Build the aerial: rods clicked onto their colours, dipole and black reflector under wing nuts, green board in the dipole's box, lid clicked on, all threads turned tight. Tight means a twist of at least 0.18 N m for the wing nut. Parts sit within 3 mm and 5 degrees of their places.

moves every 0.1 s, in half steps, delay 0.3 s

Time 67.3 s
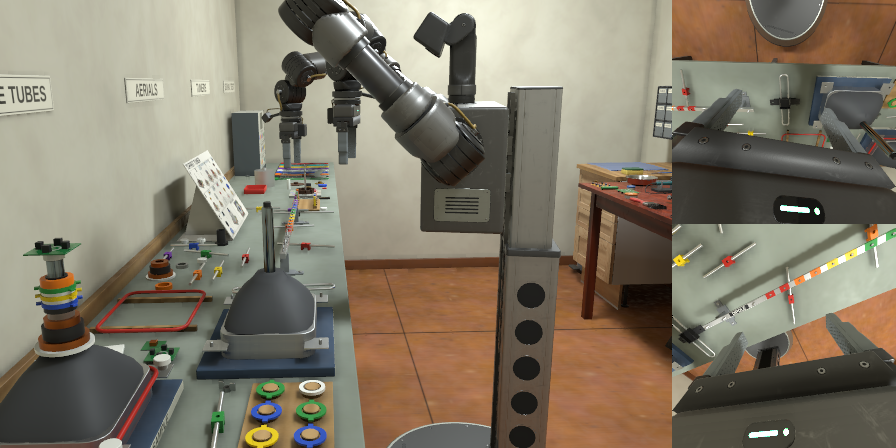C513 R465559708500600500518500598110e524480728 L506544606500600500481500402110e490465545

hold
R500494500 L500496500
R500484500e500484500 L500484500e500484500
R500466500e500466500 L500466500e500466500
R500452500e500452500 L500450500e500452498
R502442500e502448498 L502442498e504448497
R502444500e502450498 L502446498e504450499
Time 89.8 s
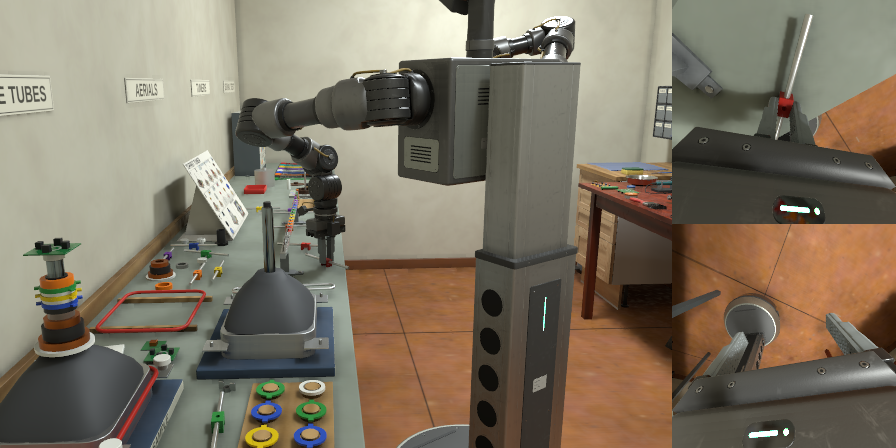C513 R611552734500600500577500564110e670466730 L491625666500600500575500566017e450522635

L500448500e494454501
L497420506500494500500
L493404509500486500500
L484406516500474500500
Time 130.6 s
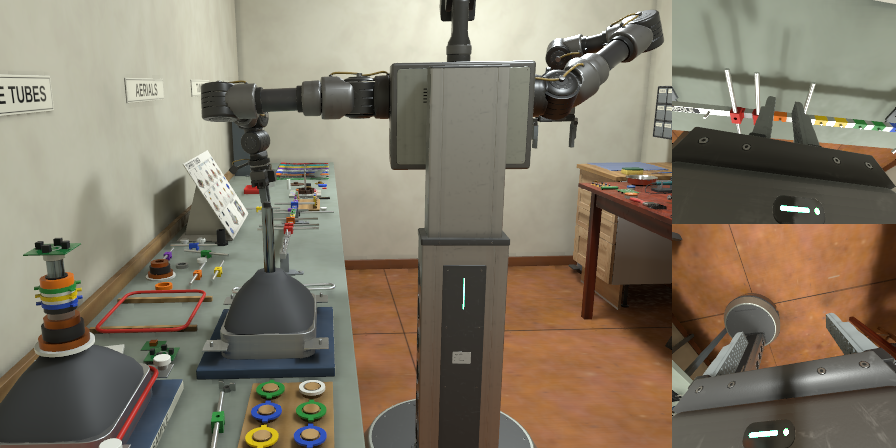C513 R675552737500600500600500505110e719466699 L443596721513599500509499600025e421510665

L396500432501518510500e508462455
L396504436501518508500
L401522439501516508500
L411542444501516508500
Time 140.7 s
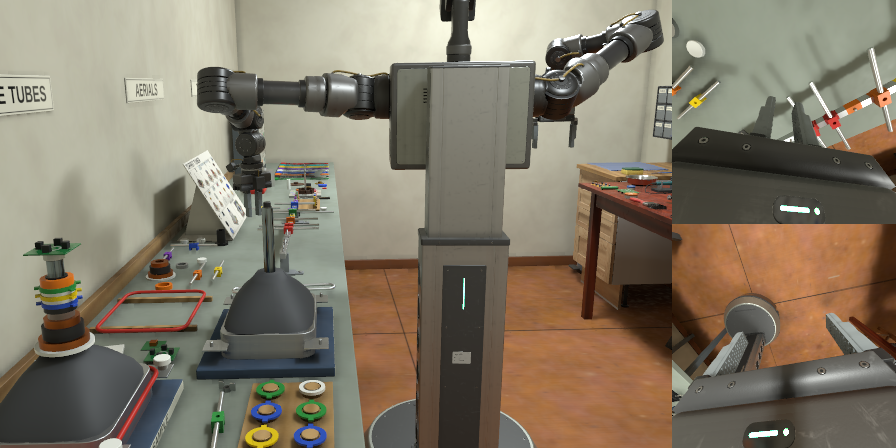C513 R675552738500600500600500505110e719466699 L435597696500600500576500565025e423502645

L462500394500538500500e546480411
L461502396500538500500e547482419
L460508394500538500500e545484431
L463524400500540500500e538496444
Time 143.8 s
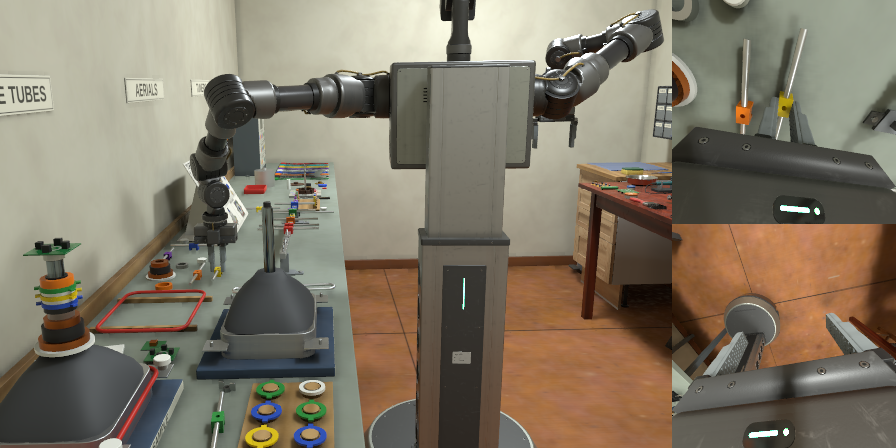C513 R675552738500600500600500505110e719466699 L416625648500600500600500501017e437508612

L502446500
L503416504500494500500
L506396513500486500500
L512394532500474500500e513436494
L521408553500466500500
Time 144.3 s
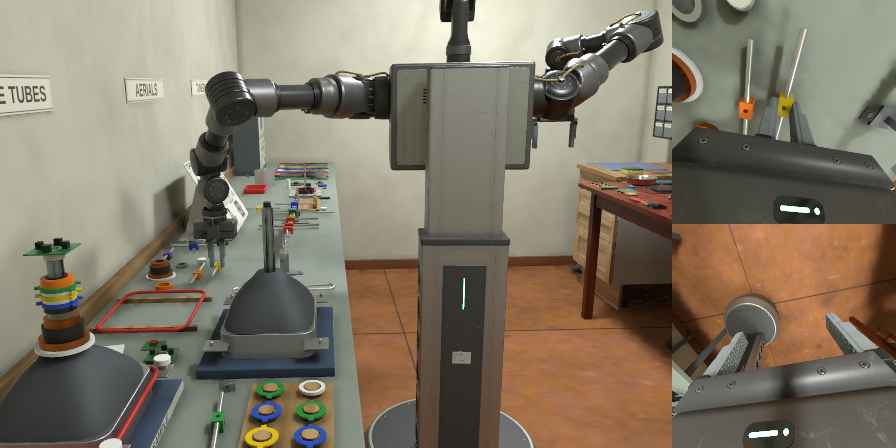C513 R675552738500600500600500505110e719466699 L416620648500600500600500501017e438505611

L530434575500460500500
L538460594500458500500
L543482604500458498500
L542496606500460498500e452524574
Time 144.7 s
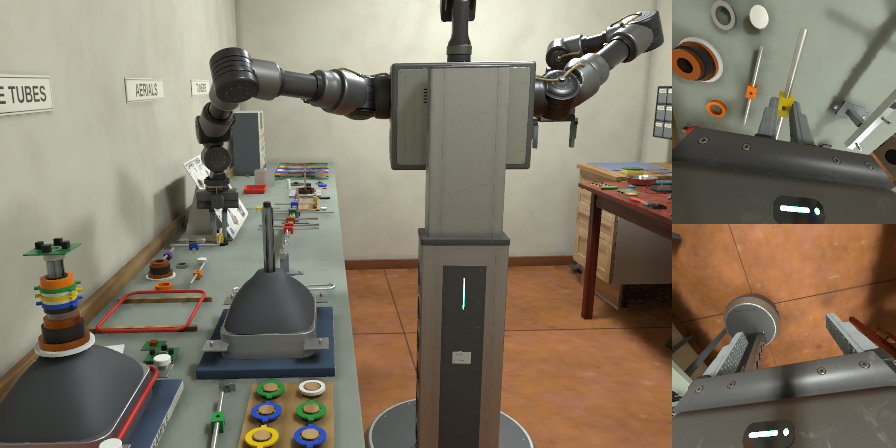C513 R675552738500600500600500505110e719466699 L419599654499600500599501517017e440492610

L542502606500460500500
L542500606502460500500
L542500608502458500500
L542500608500458500500e464532606
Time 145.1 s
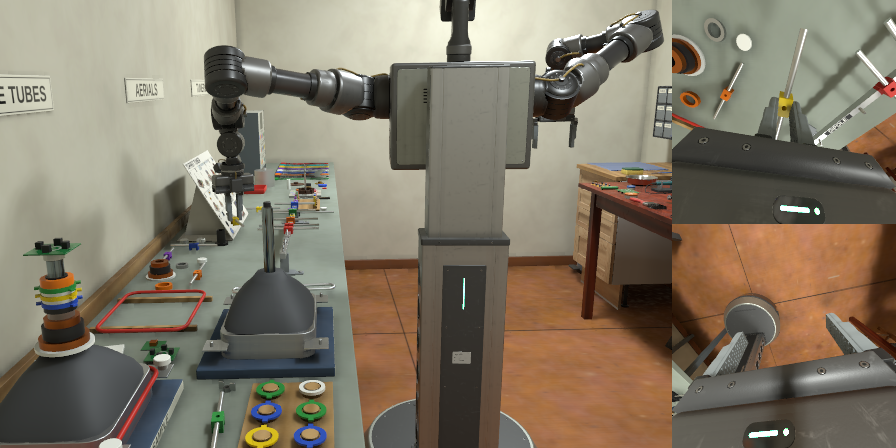C513 R675552738500600500600500505110e719466699 L427594673500600499590500544017e433492622

L544500607500458500500e471530613
L547500605500460500500e477528612
L547500601500460500500
L547500605500458500500
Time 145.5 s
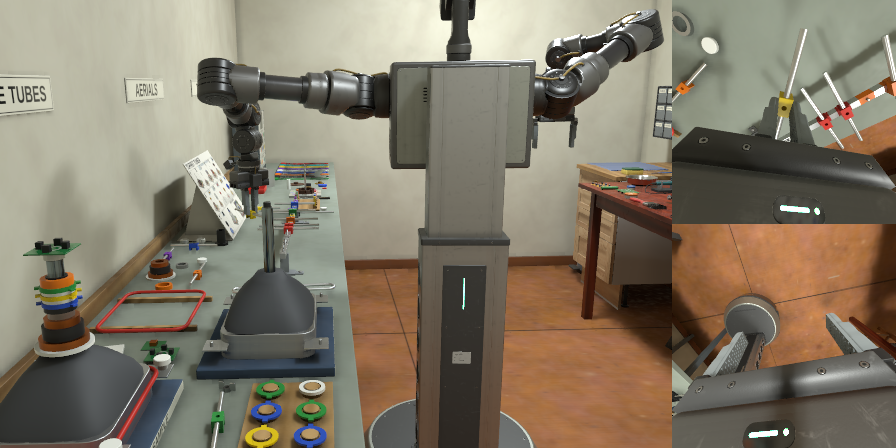C513 R675552738500600500600500505110e719466699 L435594695500600500573500568017e424498642

L545500605500458500500
L542500606500458500500
L543502604500460500500
L543502603502460500500e522528610
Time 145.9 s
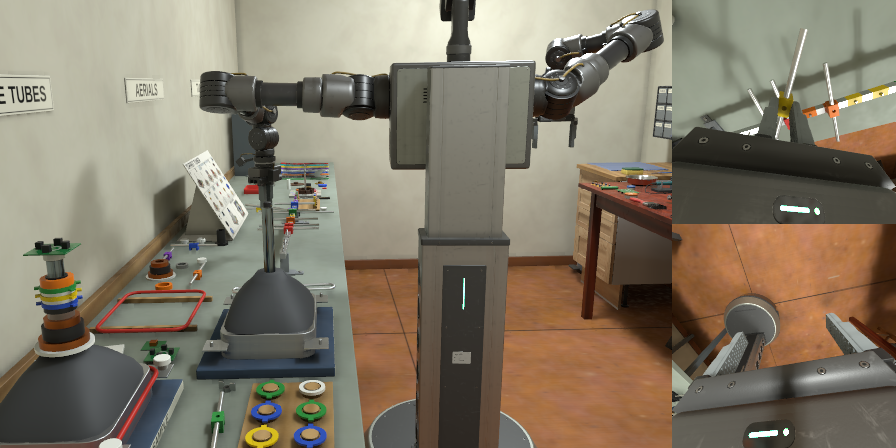C513 R675552738500600500600500505110e719466699 L445594716500600499551500586017e421505665

L545506605502458500500e528518609
L543514601502460500500e533504603
L532528577500468500500e531500585
L520534549500476502500e523502554
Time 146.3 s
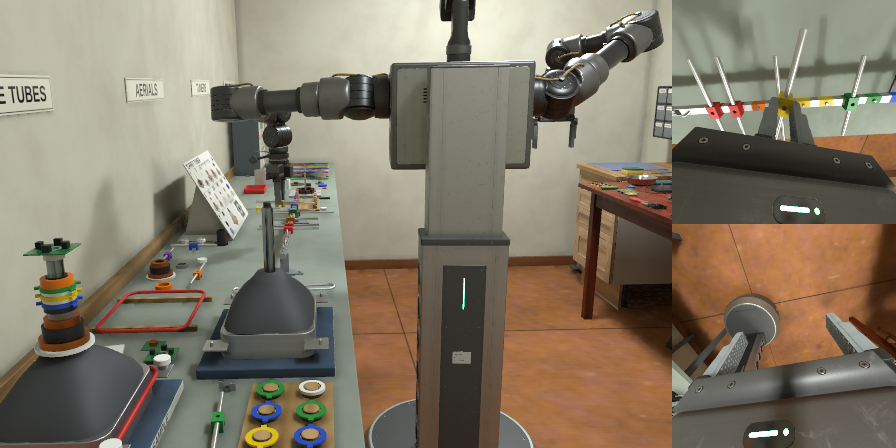C513 R675552738500600500600500505110e719466699 L452594735501600499529501596017e424513688

L507534521500486500500e512502528
L501526504502494500500
L500514500
L500508498
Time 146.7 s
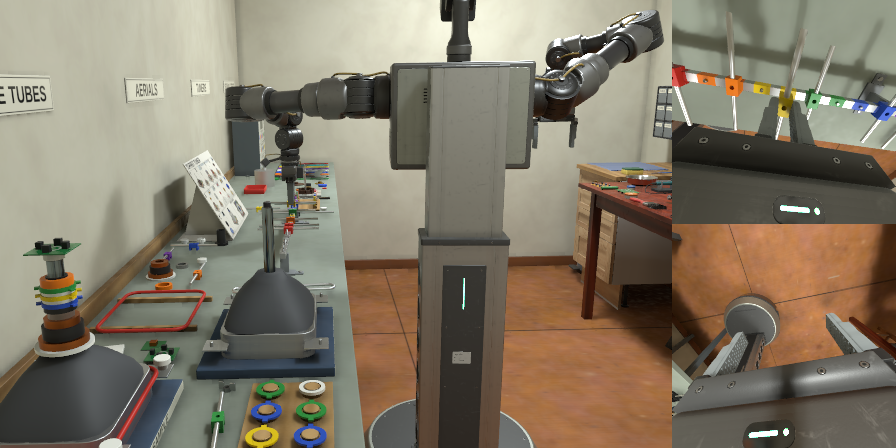C513 R675553738500600500600500505110e719466699 L461599754500600499502501600017e430513705

hold
hold
hold
hold
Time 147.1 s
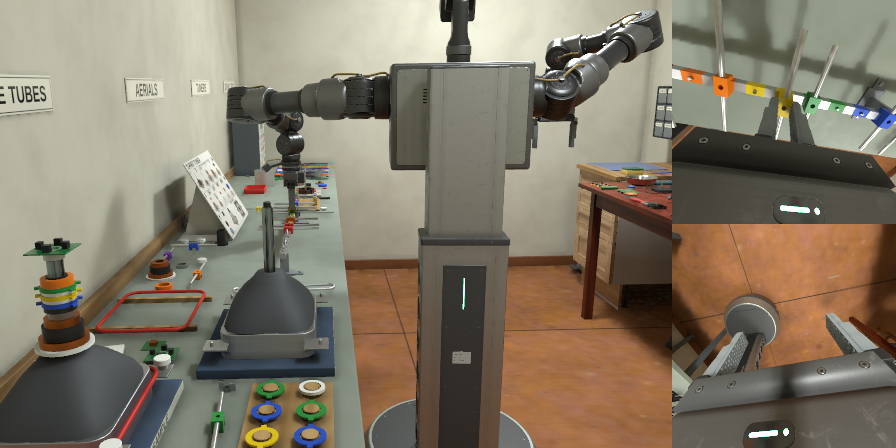C513 R675552738500600500600500505110e719466699 L461603754500600500499500600017e430514707

hold
L500504500500498500500
L500510500
L500516500
L500520500
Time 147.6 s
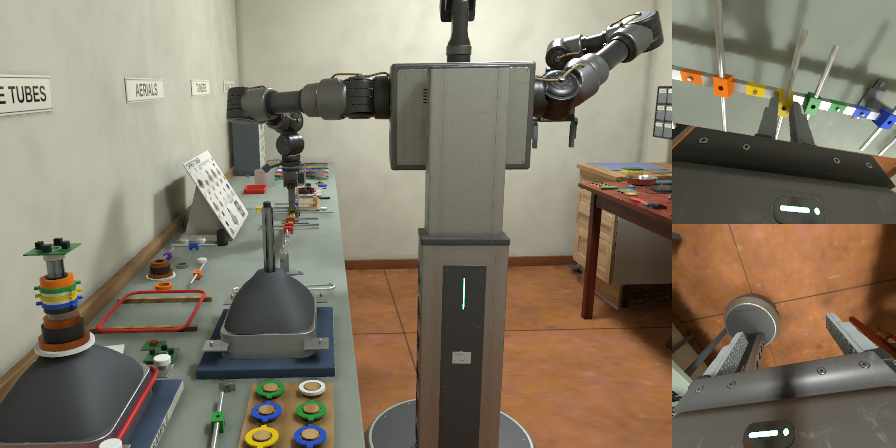C513 R675552738500600500600500505110e719466699 L461603754500600500499500600017e430514706

L500520500
L500518500
L500514500
L500516500
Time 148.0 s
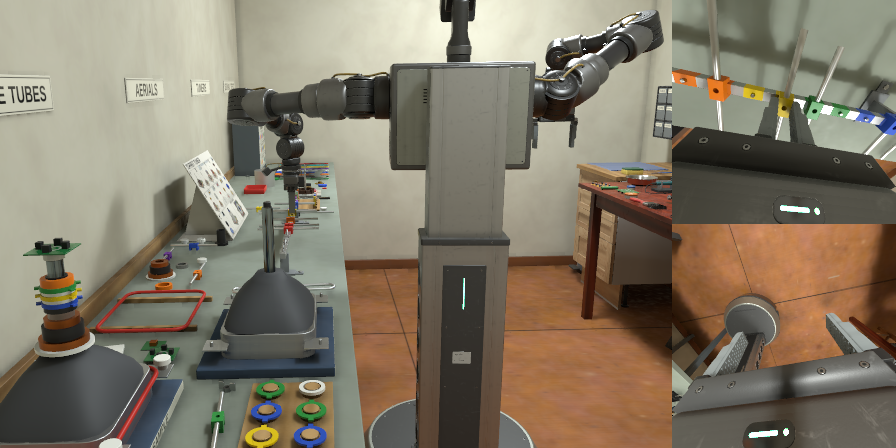C513 R675552738500600500600500505110e719466699 L461606754500600500498500600017e431515707

L500520500
L500526500
hold
hold
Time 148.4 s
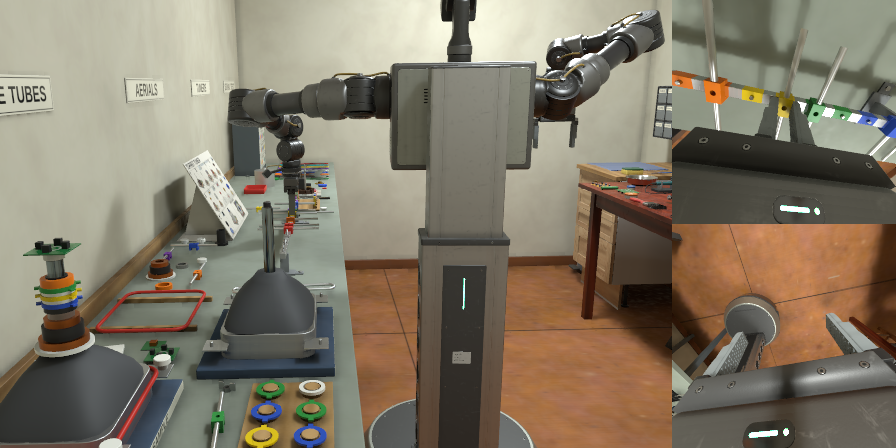C513 R675552737500600500600500505110e719466699 L461608754500600501498499600017e431516707

L500514500
L500506500
L502500500
L502498500
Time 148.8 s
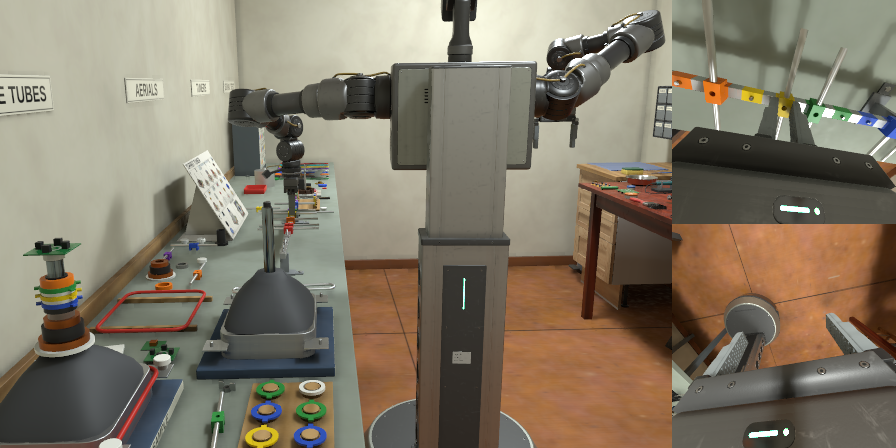C513 R675552737500600500600500506110e719466699 L461608754500600501498499600017e431516707

hold
hold
L502498500498500500510
L502498500498500500508
hold
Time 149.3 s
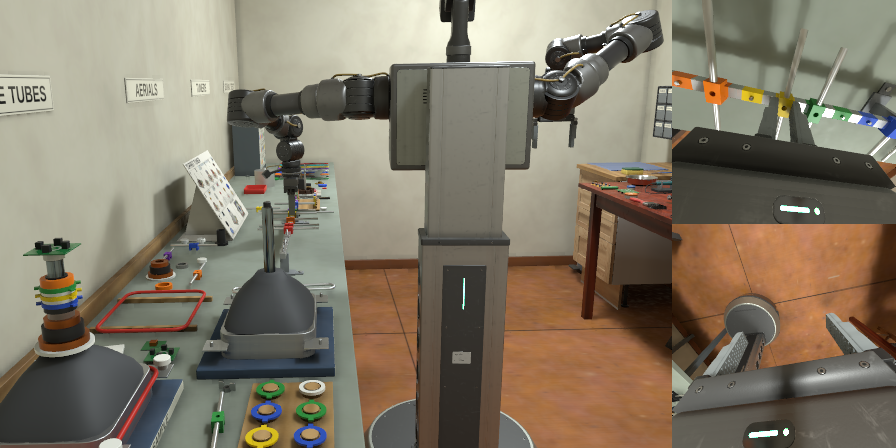C513 R675552738500600500600500505110e719466699 L461608754500600500498500600017e431516707

hold
hold
hold
hold
hold
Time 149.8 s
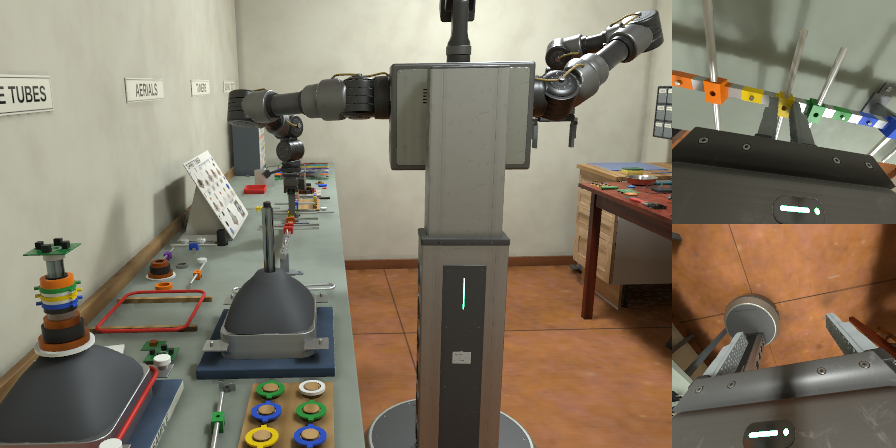C513 R675552738500600500600500505110e719466699 L461608754500600500498500600017e431516707

L500496500
L498476500
L493456495
L466448481
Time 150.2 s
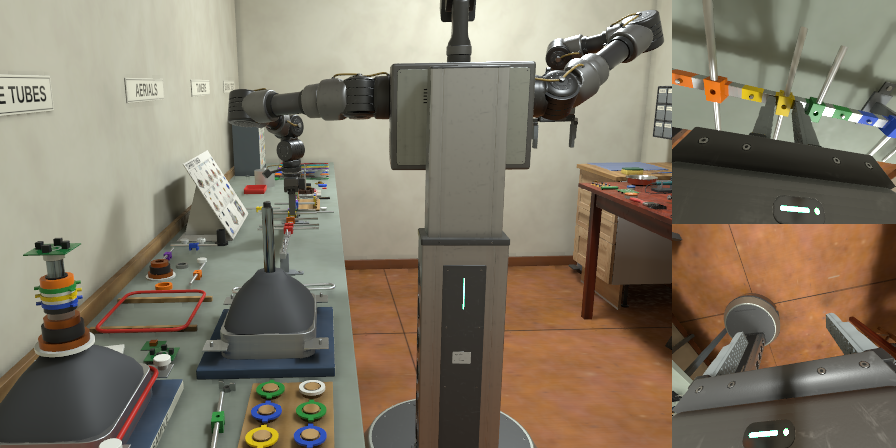C513 R675552738500600500600500505110e719466699 L461608754500600500498500600025e431516707

L436454465500502500500
L413472454
L404486451500502500500
L402496449500502500500
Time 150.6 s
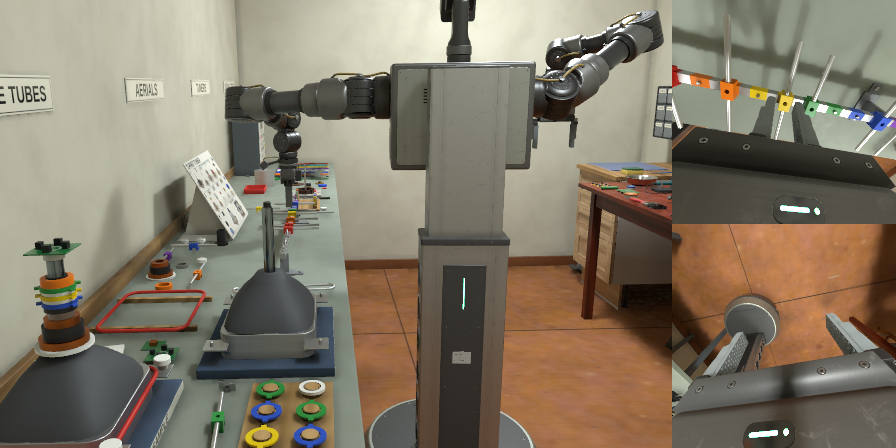C513 R675553738500600500600500505110e719466699 L458600753500600500498500600025e429513704

L404500449500502500500
L404500449500502500500
L402500449
L404500449500502500500
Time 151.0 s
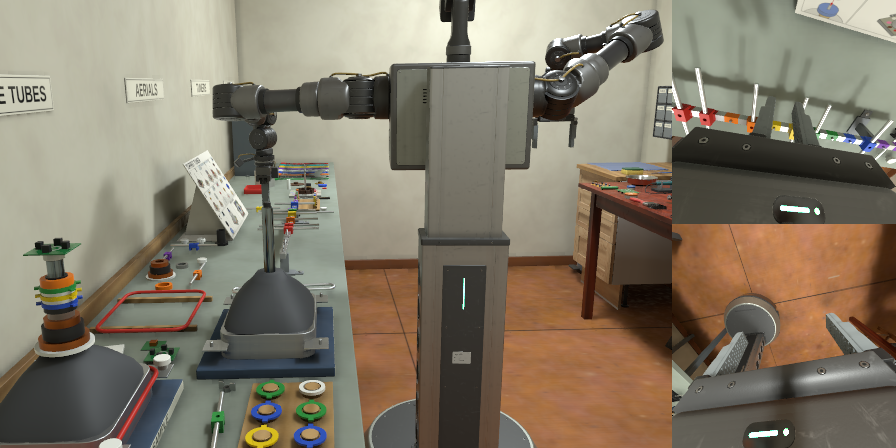C513 R675552738500600500600500505110e719466699 L437597742500600500499500600025e424511689

L404500451500502502500
L404500451500502502500
L404500451
L404502449500502500500
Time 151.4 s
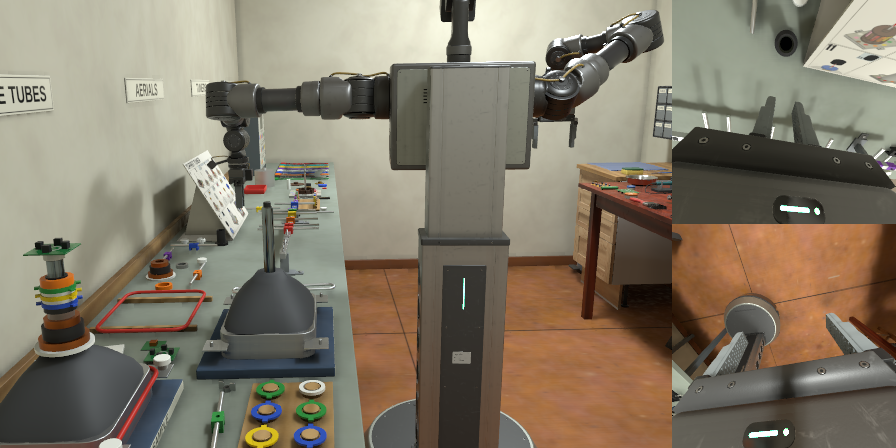C513 R675552738500600500600500505110e719466699 L417597732501600500501500600025e421510676

L406508451
L410526452500502502500
L421544459500502502500
L447556473
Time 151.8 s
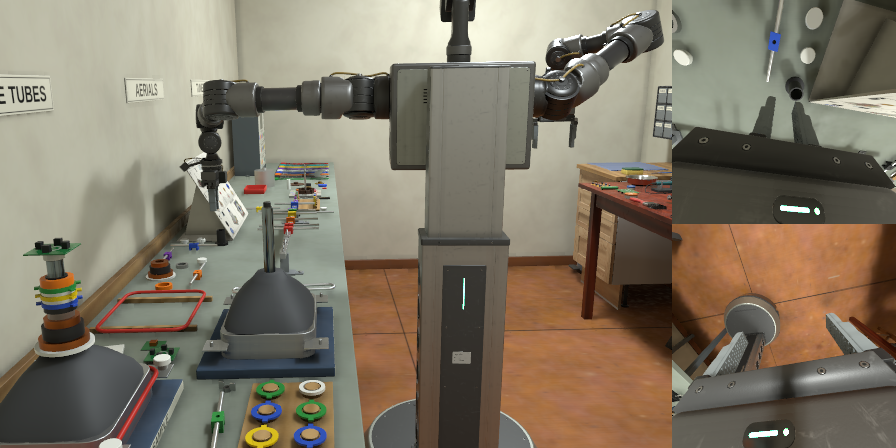C513 R675552738500600500600500505110e719466699 L398597722501600500502500600025e421509670

L474556486
L492544497
L500528500
L502514500
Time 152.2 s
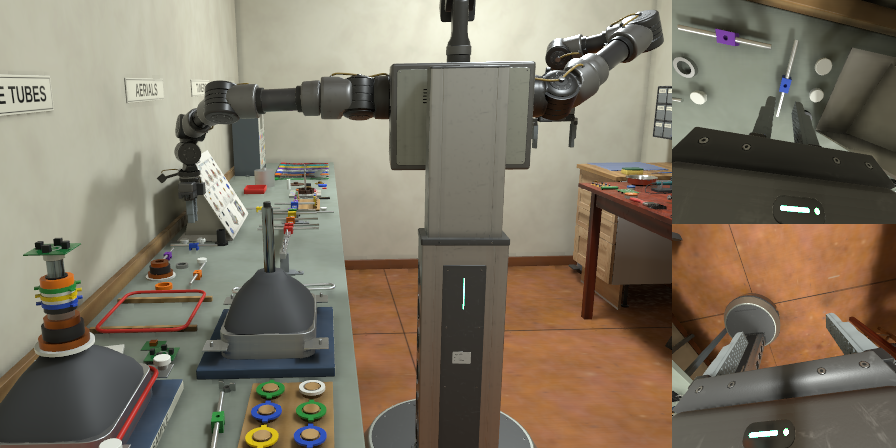C513 R675552738500600500600500505110e719466699 L384606715501600500503500600025e421511673

L502506500
L500502500
hold
hold
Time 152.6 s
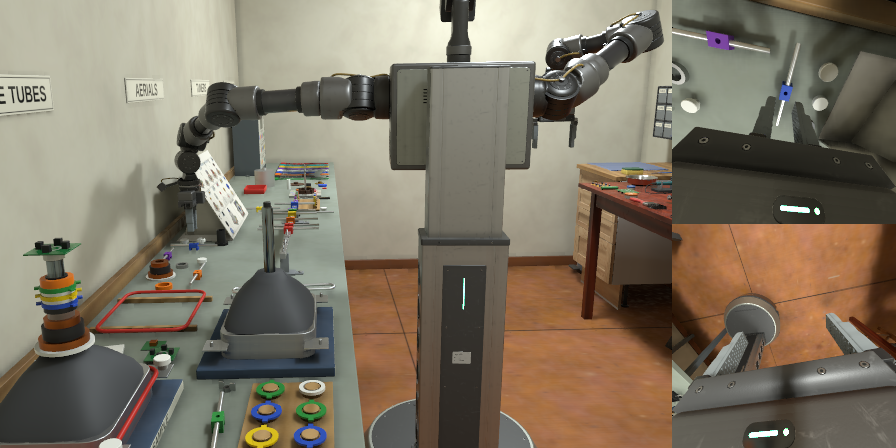C513 R675552738500600500600500505110e719466699 L383611715500600500503500600025e421512676

L502522502500502500500
L503544504
L503556504500504500500
L502548502
L502536500
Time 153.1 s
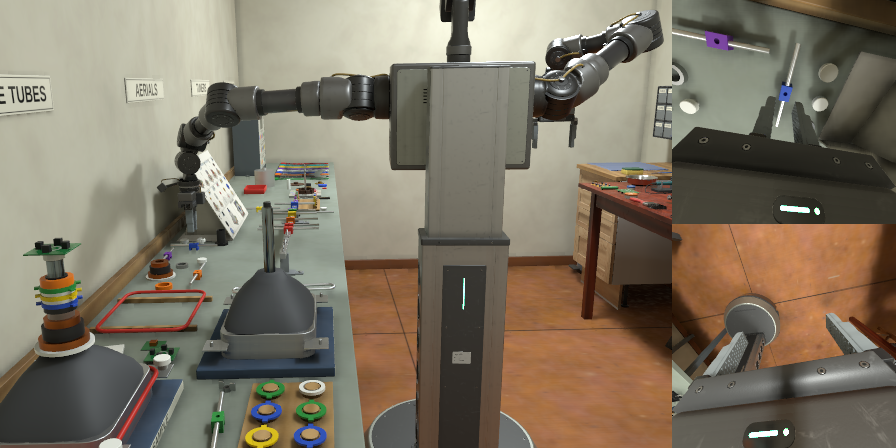C513 R675552738500600500600500505110e719466699 L383613715500600500503500600025e421513676

L500524498
L500512500
hold
hold
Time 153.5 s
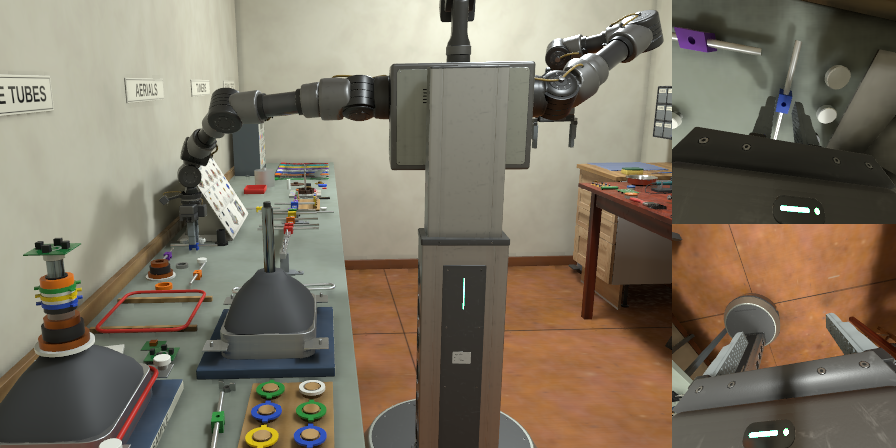C513 R675552738500600500600500505110e719466699 L384623715500600499505500600025e422517681

L500500500500500500475
hold
hold
hold
hold
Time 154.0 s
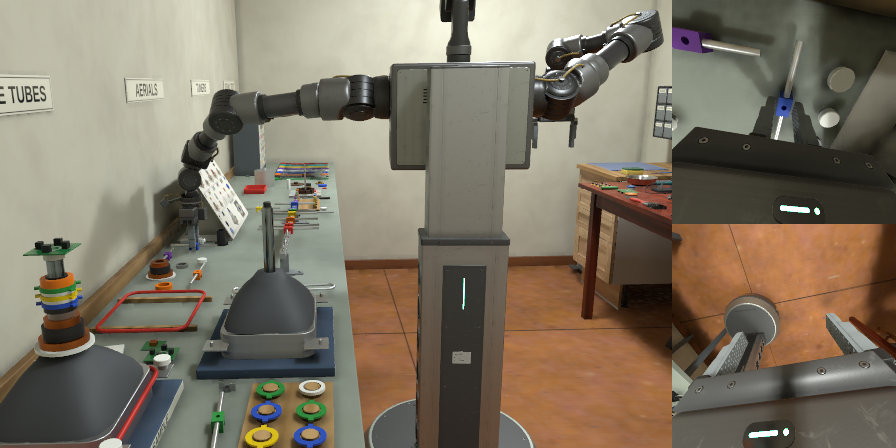C513 R675552738500600500600500505110e719466699 L384625715500600500505500600025e423517682

hold
L500494500
L500474500
L500448500
L504420499
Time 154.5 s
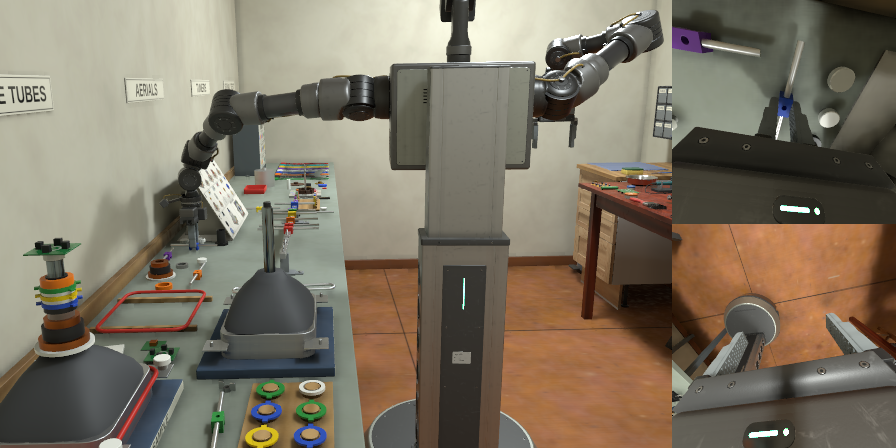C513 R675552738500600500600500505110e719466699 L384625715500600500505500600017e423518682

L510400497
L523392497500498500500
L541400495
L569428495
